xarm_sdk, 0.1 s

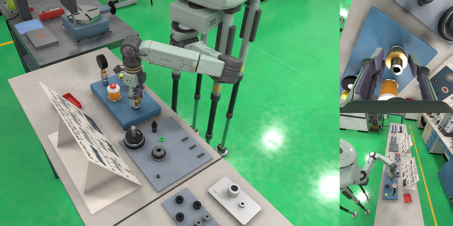R 584 35 98, 0 0 -100, 94 34 0, 48. Base. Camera 1191 740 908, -55 -46 -70, -66 75 2
arm.set_servo_cartesian([583.9, 35.2, 98.4, -179.8, 0.0, 110.1])
arm.set_gripper_position(339)
base.move(0.0, 0.0, 0.0)

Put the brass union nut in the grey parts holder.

arm.set_servo_cartesian([583.9, 35.2, 98.4, -179.8, 0.0, 81.6])
base.move(-0.2, -0.1, 0.0)
